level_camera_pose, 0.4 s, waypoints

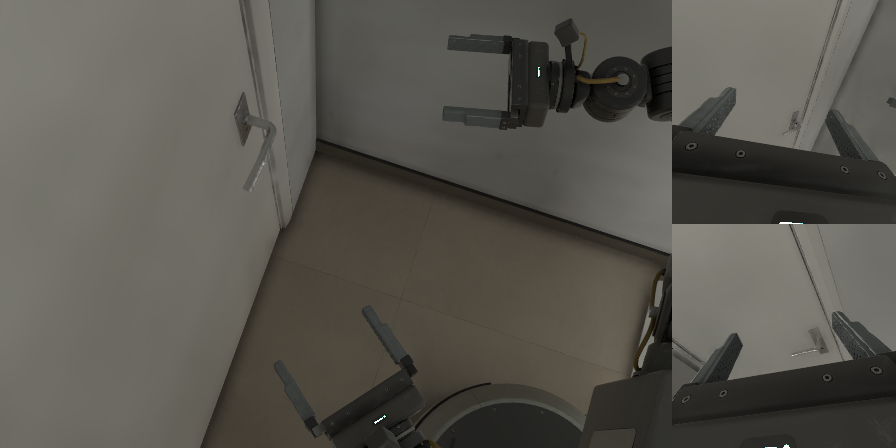R 177 1098 478, -99 7 11, 12 27 96, 110. L 8 1036 119, -54 7 84, 84 6 54, 110. Camera 2403, 2 97 24, 100 -2 0
R544774370401507511512527596110 L502759280446507584584506554110

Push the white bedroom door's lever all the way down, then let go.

R541778369401509510512525596073
